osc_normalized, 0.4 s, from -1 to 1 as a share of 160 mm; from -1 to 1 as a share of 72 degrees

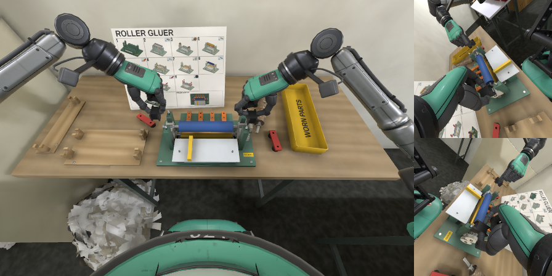R 435 -130 947, 0 1 -100, 1 100 1, 12, tips 18 28 107, 18 64 108, 6 44 63, -10 41 56, -22 42 51. L 442 154 964, 0 0 -100, 0 100 0, 11, tips 15 -29 124, 15 -65 125, 6 -45 63, -10 -42 57, -22 -41 52. Base. Head 0 50. Camera 122 0 1299, 55 0 -83, 0 -100 0

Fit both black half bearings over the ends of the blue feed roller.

[0.076, 0.045, -0.154, 0.000, 0.000, 0.000, 1.00, 0.000, 0.000, 0.000, 0.000, 0.000, 0.000, 0.000, 0.005, -0.006, 0.002, 0.011, -0.004, 0.000, 0.000, 0.000, 0.023, -0.112, -0.144, 0.000, 0.000, 0.000, 1.00, 0.000, 0.000, 0.000, 0.000, 0.000, 0.000, 0.000, 0.000, 0.000, 0.000, 0.000, 0.000, -0.004, -0.011, -0.010, 0.000, 0.000, 0.000, 0.000, 0.000]
